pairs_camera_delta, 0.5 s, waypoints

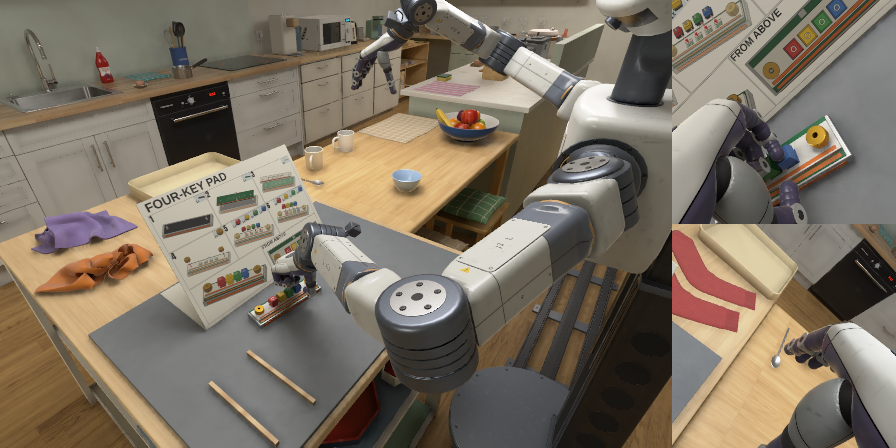R 101 -369 1025, 3 85 53, -83 -28 48, 96, tips 15 -12 123, 21 106 124, 4 106 125, -13 107 122, -28 104 102. L -82 153 873, 2 84 54, 69 38 -62, 11, tips 18 -28 107, 17 -65 108, 6 -44 74, -10 -40 66, -22 -39 60. Base. Camera 633, -3 -85 -53

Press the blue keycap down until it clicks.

R: position x=-2 y=+0 z=+0 rotation rx=+0.0 ry=+0.0 rz=-0.1 | L: position x=+29 y=-40 z=-72 rotation rx=-1.0 ry=+0.3 rz=-0.6 grip=+29 thumb thumb_x=-4 thumb_y=+18 thumb_z=+9 index index_x=-2 index_y=-21 index_z=+8 middle middle_x=+0 middle_y=+0 middle_z=+0 little little_x=+0 little_y=+0 little_z=+0 | base forward=+0 left=+0 turn_left=+0.0
